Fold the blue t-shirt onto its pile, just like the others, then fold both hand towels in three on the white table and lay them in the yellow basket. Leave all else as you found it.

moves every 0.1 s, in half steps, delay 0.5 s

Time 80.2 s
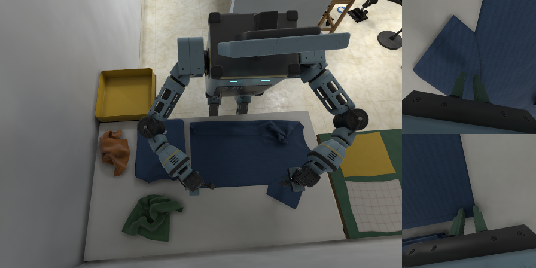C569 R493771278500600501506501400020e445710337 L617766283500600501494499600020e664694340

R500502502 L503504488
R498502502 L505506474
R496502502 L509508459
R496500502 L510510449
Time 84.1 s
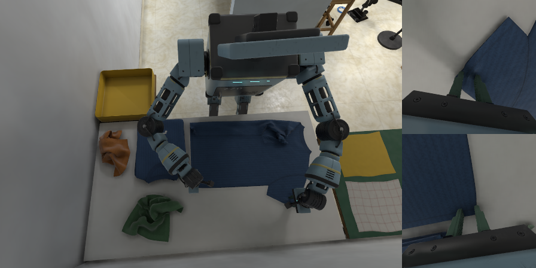C569 R492772281500600500505500400026e443713339 L622772259500600500495500600024e645699330

L500508500
hold
hold
R500508502500502500490 L500506504500500500490
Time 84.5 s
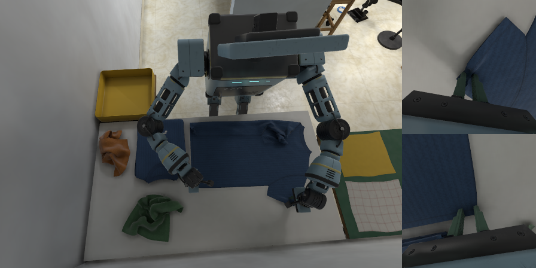C569 R492772281500600500505500400023e442713339 L622772259500600499495501600014e646699330

R499508508 L501506508500500500490
L501508508
R497508506500500500497 L502508504502500498497
hold
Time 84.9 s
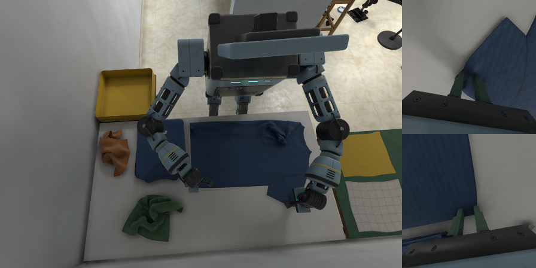C569 R492772281500600500506500400023e442713339 L622772259500600500495500600023e646699330

hold
hold
hold
hold
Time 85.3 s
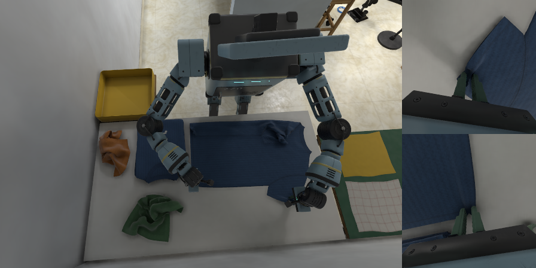C569 R492772282500600500505500400010e442713340 L622772260499600499495501600011e647699331

R500508504502500500495 L500508504500500500495
R499508508502500500495 L501508510500500500495
R499508508 L501508510
hold
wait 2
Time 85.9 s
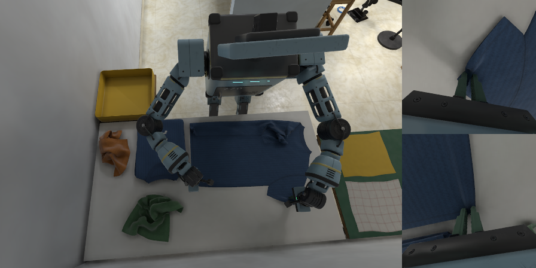C569 R492772282500600499505499400010e442713340 L622772260500600500495500600011e647699331

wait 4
R497502506500500500500 L501498510
R499496510498500500500 L500486518500500500500
R498488514496500500500 L501468526496500500500
R498480516494500499500 L500456534494500499500
R498478518492498499500 L500456538494500499500
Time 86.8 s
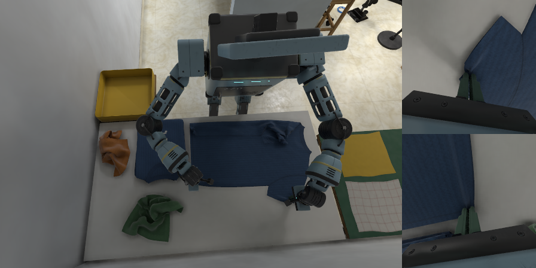C569 R492772283500600500505500400004e441713341 L622772261500600499495501600004e649699332

R498482518492498499500 L498460540494500499500
R498486518494500499500 L498462540494500501500
R498486518494500499500 L497464542494500501500
R500488518492500499500 L499468542492500499500
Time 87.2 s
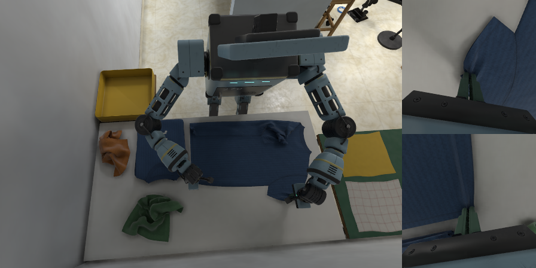C569 R492771284500600498505498400004e439713342 L622768265500600498495502600004e654697334

R500488518490500499500 L497472544492500499500
R498490518490500499500 L497472546492500501500
R498490518490500499500 L499472546490500501500
R500490520490500499500 L499474548490500499500
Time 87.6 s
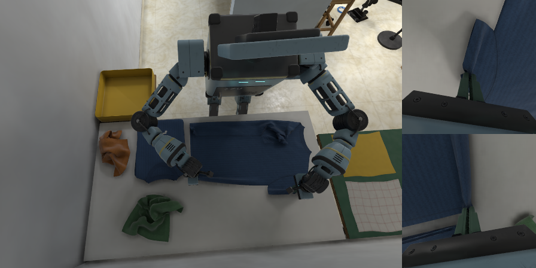C569 R492766288500600492505492400004e435711345 L621759273500600493495507600004e665693339

R500490520490500501500 L496476550490500499500
R498492520490500501500 L496476552490500499500
R498494520490500499500 L498478552490500499500
R500496522490500499500 L498480554490500499500
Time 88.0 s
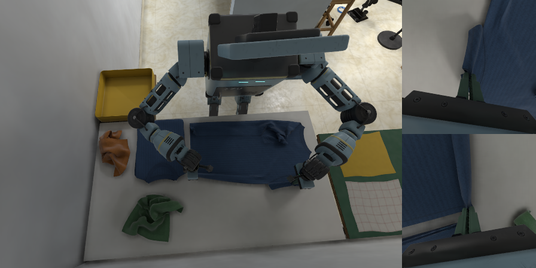C569 R491764292501599485505485401004e431710349 L621752282501599486495514599004e673690346

R500496520490500499500 L498484554492500501500
R500498518492500499500 L497488544494500501500
R499498512494500499500 L498492532494500499500
R499500506 L498498518
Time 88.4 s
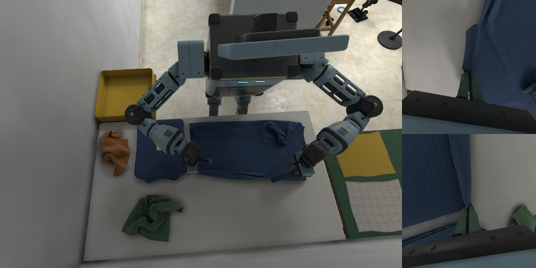C569 R491761297501597477505477403004e426709354 L620746295501597477495523597004e681688355

hold
hold
hold
hold
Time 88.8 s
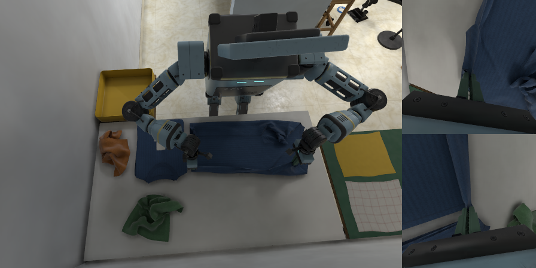C569 R491760301502595470505470405004e424708357 L620743305501596471495529595004e685687361

hold
hold
hold
R500500498 L500500496 B499500500
